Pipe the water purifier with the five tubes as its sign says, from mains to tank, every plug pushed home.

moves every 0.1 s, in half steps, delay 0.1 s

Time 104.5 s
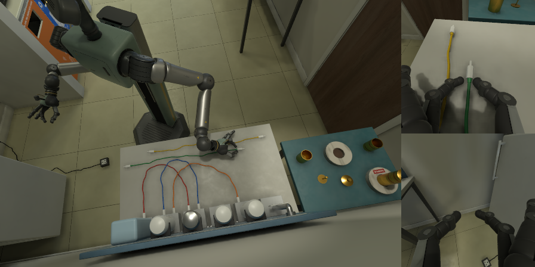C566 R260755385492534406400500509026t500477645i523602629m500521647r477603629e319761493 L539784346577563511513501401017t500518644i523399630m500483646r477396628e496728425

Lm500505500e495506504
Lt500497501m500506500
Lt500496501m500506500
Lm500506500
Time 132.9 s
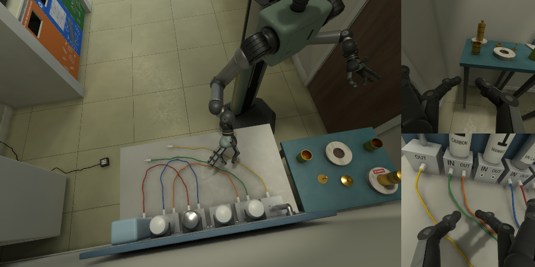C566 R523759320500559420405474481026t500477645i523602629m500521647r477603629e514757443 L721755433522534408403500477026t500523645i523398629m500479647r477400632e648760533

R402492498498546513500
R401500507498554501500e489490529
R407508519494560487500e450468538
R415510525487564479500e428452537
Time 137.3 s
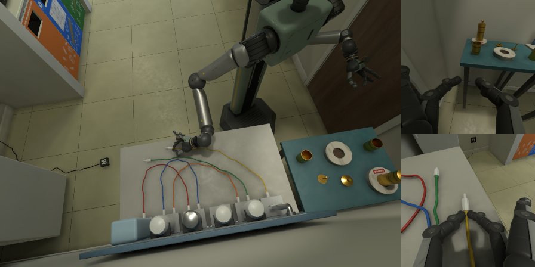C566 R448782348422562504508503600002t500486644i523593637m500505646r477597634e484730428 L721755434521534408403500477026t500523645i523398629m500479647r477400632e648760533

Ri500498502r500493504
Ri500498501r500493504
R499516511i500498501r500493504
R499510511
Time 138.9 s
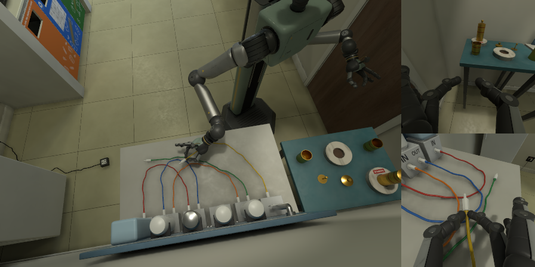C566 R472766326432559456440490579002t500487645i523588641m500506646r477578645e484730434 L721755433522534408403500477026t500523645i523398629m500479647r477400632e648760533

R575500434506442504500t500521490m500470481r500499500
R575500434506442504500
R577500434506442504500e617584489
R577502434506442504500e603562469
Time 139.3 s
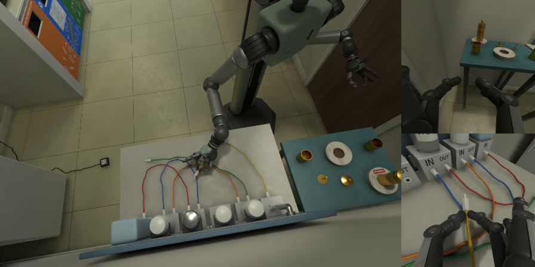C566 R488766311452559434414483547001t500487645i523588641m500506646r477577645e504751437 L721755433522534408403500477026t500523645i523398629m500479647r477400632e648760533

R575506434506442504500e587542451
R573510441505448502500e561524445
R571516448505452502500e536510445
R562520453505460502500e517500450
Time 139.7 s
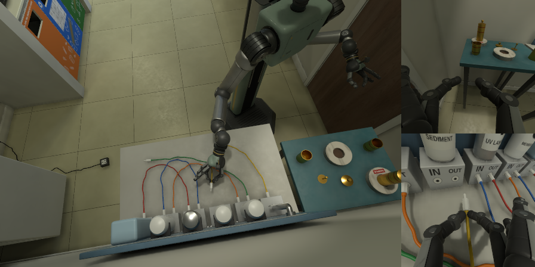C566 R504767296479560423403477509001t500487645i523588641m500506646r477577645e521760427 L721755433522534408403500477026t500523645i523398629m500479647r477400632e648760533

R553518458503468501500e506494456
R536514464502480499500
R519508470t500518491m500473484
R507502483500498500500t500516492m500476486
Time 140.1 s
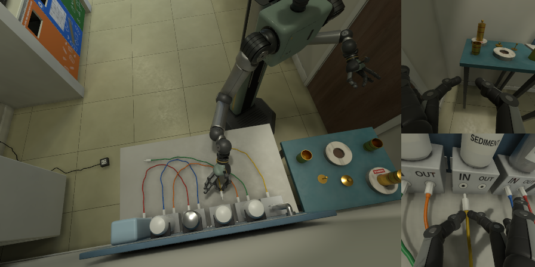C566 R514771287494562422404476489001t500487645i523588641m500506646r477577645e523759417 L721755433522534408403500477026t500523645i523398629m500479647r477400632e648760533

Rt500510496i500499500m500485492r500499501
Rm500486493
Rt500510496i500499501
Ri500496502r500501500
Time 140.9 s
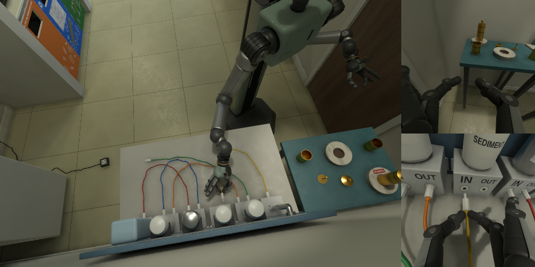C566 R515772285494562422404476488002t500486645i523581645m500506647r477578645e523759415 L721755433522534408403500477026t500523645i523398629m500479647r477400632e648760533

hold
R499496503
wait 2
R501500496498498501500
R502500487
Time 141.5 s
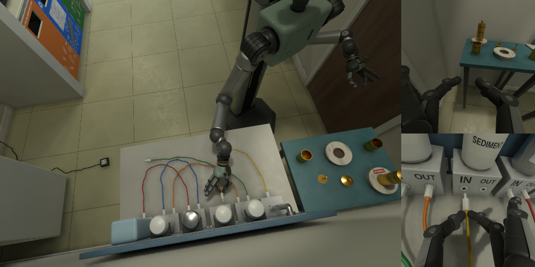C566 R514772285494562422404476488002t500486645i523584643m500506646r477578645e523759415 L721755433522534408403500477026t500523645i523398629m500479647r477400632e648760533

R502500482498498501500
R504498482
R505498484
R505498484
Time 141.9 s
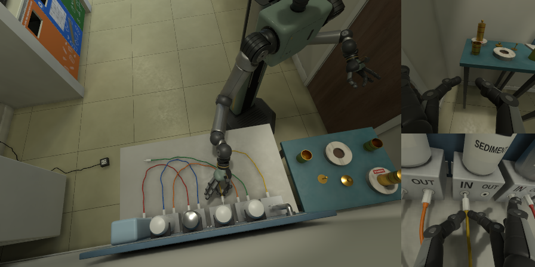C566 R515772281495561421404475487002t500486645i523584643m500506646r477578645e522758413 L721755433522534408403500477026t500523645i523398629m500479647r477400632e648760533

R504498482
R507496478t500512495i500505497m500482491
R508502474t500514494m500479489
R509504470t500516493m500477487
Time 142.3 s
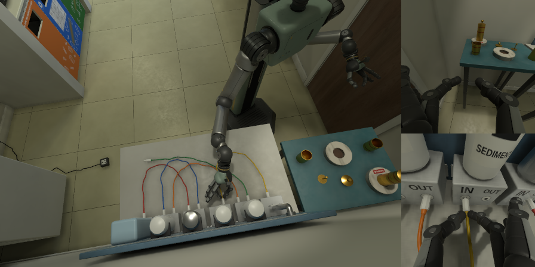C566 R515772278494562421404475487002t500487645i523585643m500506646r477578645e522757409 L721755434521534408403500477026t500523645i523398629m500479647r477400632e648760533

R509500465t500517492m500474485
R510498463t500516493m500475486r500500499
R510500461t500512496i500502498m500481491r500503498
R505502473t500509497i500504497m500485494r500506497
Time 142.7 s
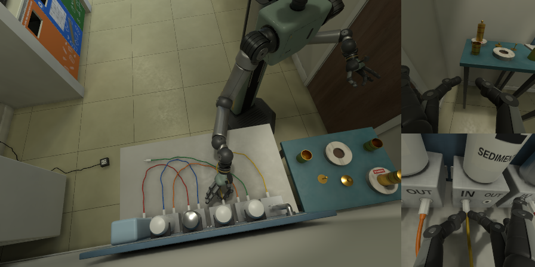C566 R516772276494562422404475488000t500488644i523588641m500506646r477578645e523756407 L721754435521533408403500477026t500523645i523398629m500479647r477400632e648760533

R502502482t500505499i500505496m500491497r500508496
R500502494t500504499i500508494m500492497r500510495e494500506
R498502505i500509494r500509495e492502513
R496502514i500509494r500507495e495504516
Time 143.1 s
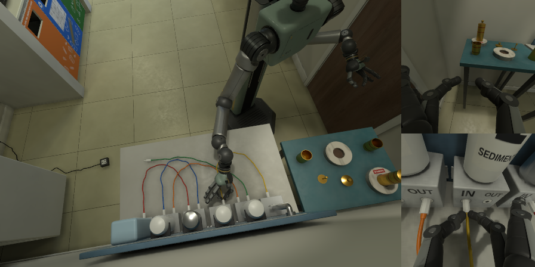C566 R516772276495561421404475487002t500487644i523589640m500506646r477588640e522756408 L721755434522533408403500477026t500523645i523398629m500479647r477400632e648760533

R498502513r500504497
Ri500503497r500503498
hold
hold
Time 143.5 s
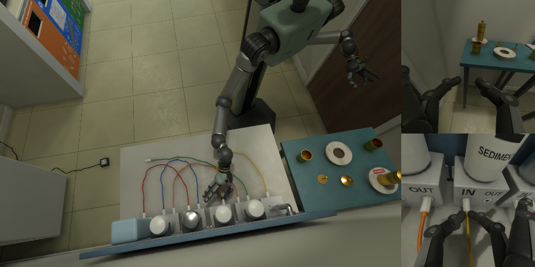C566 R516772277495561421404475487002t500487644i523595636m500506646r477594636e522757409 L721755433522534408403500477026t500523645i523398629m500479647r477400632e648760533

R498500505i500504497m500492497r500501499
R499498503t500501499i500508494m500498498r500503498
R499498504t500495500m500508500r500506495
R498494507t500491501i500506494m500515501r500507494
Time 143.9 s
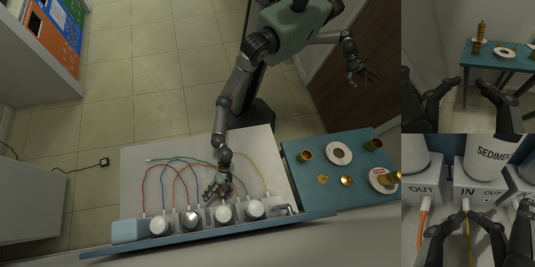C566 R516772277495561421404475487001t500486645i523597634m500505645r477596634e522757409 L721755433522534408403500477026t500523645i523398629m500479647r477400632e648760533

R498484511t500491500i500504496m500515501
R495472516i500504496m500510501
R490456527499504498500t500497500i500502498
R477446538499510498500
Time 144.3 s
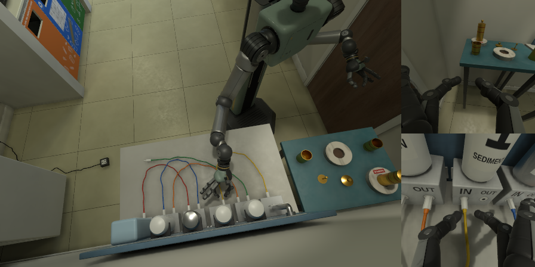C566 R515768280494561421404475488024t500478645i523598633m500520646r477602630e522757410 L721755433522534408403500477026t500523645i523398629m500479647r477400632e648760533

R449456547497524497500e499508528
R423474552496540495500i500502498e484506546
R406488553496550493500e468500553
R400496553494554494500
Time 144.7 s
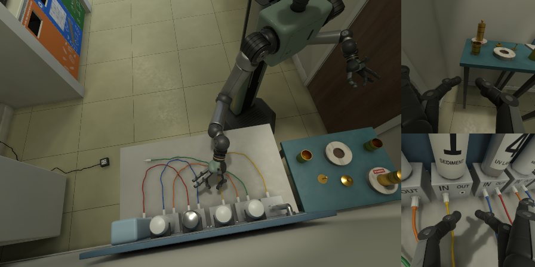C566 R502761290479560422403479510026t500477645i523596635m500521647r477602629e522759416 L721755433522534408403500477026t500523645i523398629m500479647r477400632e648760533

R397500552494554496500
R395500553494556496500
R397500552494556494500e422458527
R397502552494556494500e423450516
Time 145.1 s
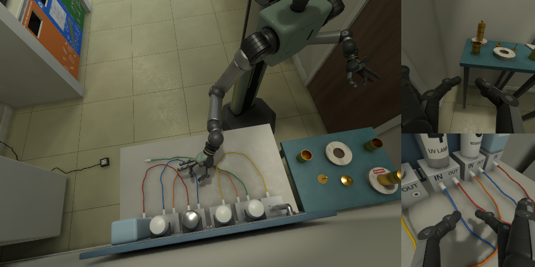C566 R480761302453558434414485548026t500477645i523595635m500521647r477602629e512756426 L721755433521534408403500477026t500523645i523398629m500479647r477400632e648760533

R397504550494556496500
R397508550496556495500
R397510550496556495500
R399512550494556496500
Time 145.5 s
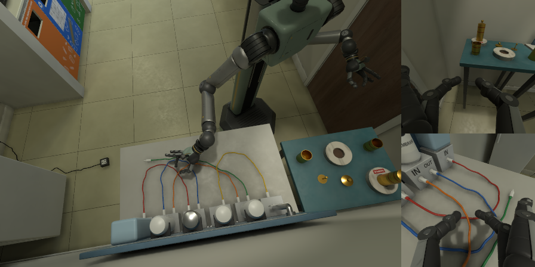C566 R457763314433559456440492580026t500477645i523595635m500521647r477602629e499746428 L721755433522534408403500477026t500523645i523398629m500479647r477400632e648760533

R400512547494554496500
R404510546496552495500
R415508542496546495500
R429508535497540497500
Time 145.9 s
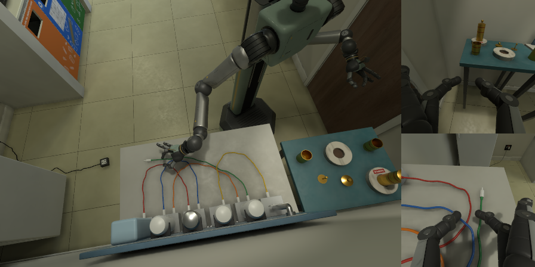C566 R435766325423561482476498597026t500477645i523595635m500521647r477602629e493740423 L721755433522534408403500477026t500523645i523398629m500479647r477400632e648760533

R452506525497528497500
R469500515497518499500
R484498510
hold
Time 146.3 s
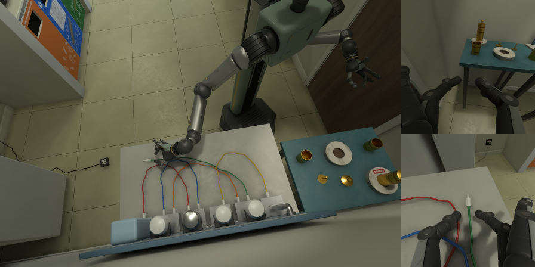C566 R425768330422563495494500600026t500477645i523595635m500521647r477602629e492737418 L721755433522534408403500477026t500523645i523398629m500479647r477400632e648760533

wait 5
R503498501
hold
hold
hold
R492508503i500507494m500499500
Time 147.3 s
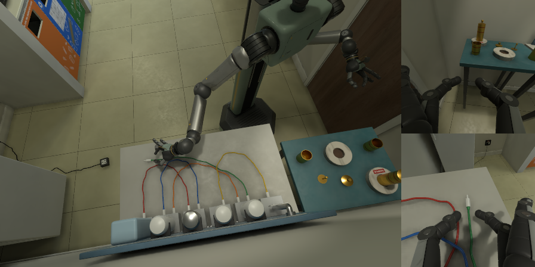C566 R426768330422563495494500600026t500477645i523595635m500521647r477602629e491737418 L721755433522534408403500477026t500523645i523398629m500479647r477400632e648760533

R484522501t500506498i500506495m500491497r500499501e506508500
R472536499500498500500t500501500i500507494m500499500r500501500
R468544498500496500500t500504499i500504496m500494498r500500501
R475548500t500511497i500499500m500485495r500496504
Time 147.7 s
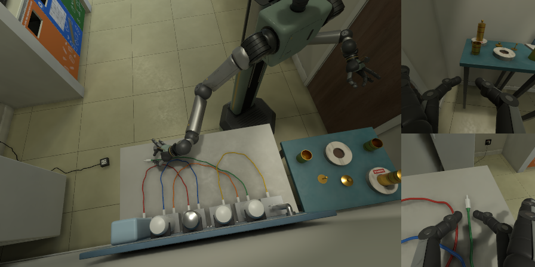C566 R422773329422563495494500600019t500480644i523600632m500516645r477602629e493739417 L721755433522534408403500477026t500523645i523398629m500479647r477400632e648760533

R482544502t500501500i500502498m500499500r500499500
R490536501498498501500t500497501i500502498m500506502r500501499
R496526501t500497502i500505495m500506504
R499522504t500502502m500499502
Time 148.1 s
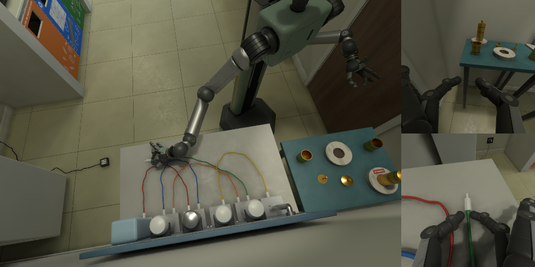C566 R417782329422563494492500600012t500484643i523598633m500513645r477603629e496741414 L721755433522534408403500477026t500523645i523398629m500479647r477400632e648760533

R498522507499500498500t500501502r500499501
R498522507t500502501m500495500
Rt500503501m500494500
Rt500503501m500494500
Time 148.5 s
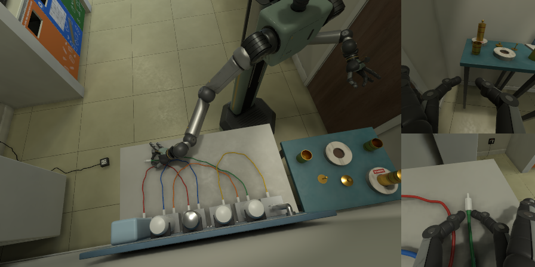C566 R417782328422562493491500600009t500486644i523598633m500512647r477604627e497741414 L721755434521534408403500477026t500523645i523398629m500479647r477400632e648760533

Rt500503501m500494500
Rt500503499m500493497
Rt500512495i500502498m500481490r500494505
Rt500519491i500499501m500470482
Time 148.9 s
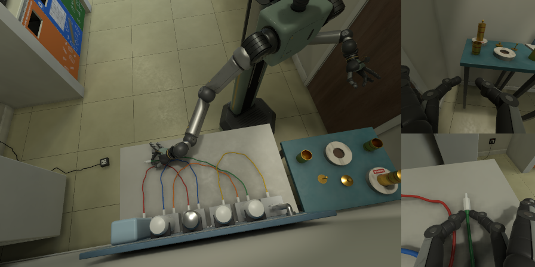C566 R418781328422562492491501600004t500487645i523598633m500509648r477605627e497742414 L722755434521534408403500477026t500523645i523398629m500479647r477400632e648760533

Rt500522489i500496503m500468480
Ri500495504
Rt500521490i500495504m500470481
Ri500495504
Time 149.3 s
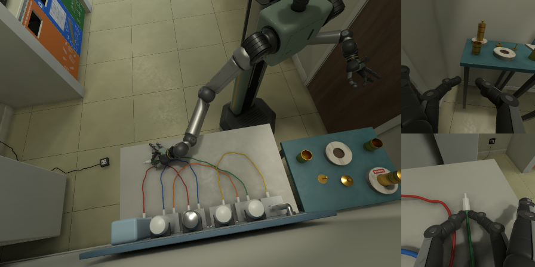C566 R417782328422562492491500600001t500488644i523594636m500506646r477604627e497741414 L721755434521534408403500477026t500523645i523398629m500479647r477400632e648760533

Ri500497502r500494505
R497520510
R497512510
R497502510
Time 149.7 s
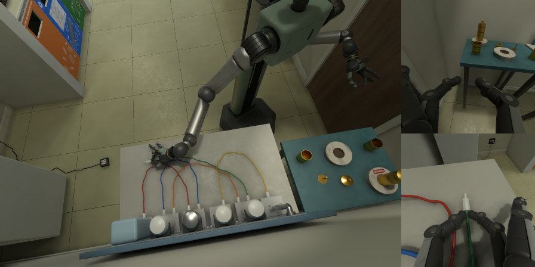C566 R417782328422562493491500600001t500488644i523588641m500506646r477604627e497741414 L721755434521534408403500477026t500523645i523398629m500479647r477400632e648760533

R498488507500498500500i500501499r500494505
R503472503500494500500r500494505
R521450493501482502500r500494505e490498533
R545438483501468504500t500515493m500477487r500494505
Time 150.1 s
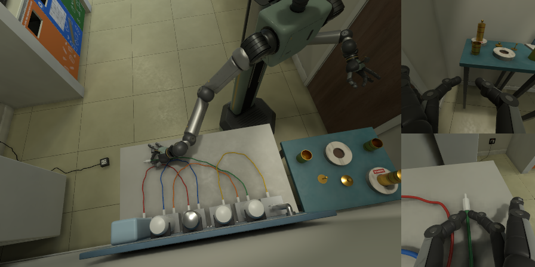C566 R417779329423563492489499599001t500488644i523585642m500507647r477599632e496742416 L721755433522534408403501477026t500523645i523398629m500479647r477400632e648760533

R567446473504458505500t500510496m500485493r500493505
R583458463506452504500t500511496m500483492r500493504
R591474456506448506500r500493504e524528532
R594486453504446507500t500513494m500480489r500493504e531530528
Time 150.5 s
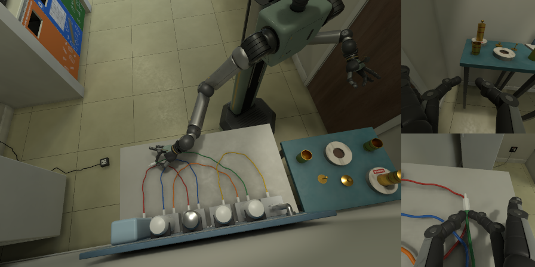C566 R431768322426561472461495592002t500488645i523584643m500507647r477591638e497744425 L721755434522534408403500477026t500523645i523398629m500479647r477400632e648760533

R596494454504446505500t500515493m500477487r500494503e536532519
R596496454504448505500t500517492m500474485r500495503
R594500455506448504500t500519491m500472483r500496503
R598500454506446504500t500521489m500469480r500496502e546528493
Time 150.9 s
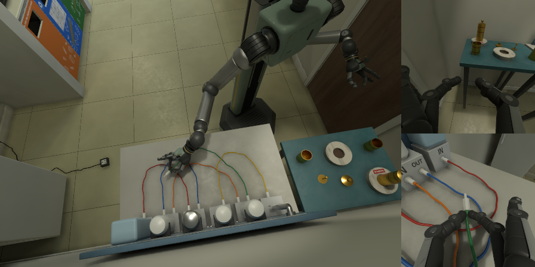C566 R451766311439559447429489570001t500488645i523584643m500507647r477583642e504750429 L721755433522534408403500477026t500523645i523398629m500479647r477400632e648760533

R594498455504448505500r500495503e537520485
R593498456504448505500e530516477
R593500456506448504500r500498501e525510468
R593500456506450504500e519504462
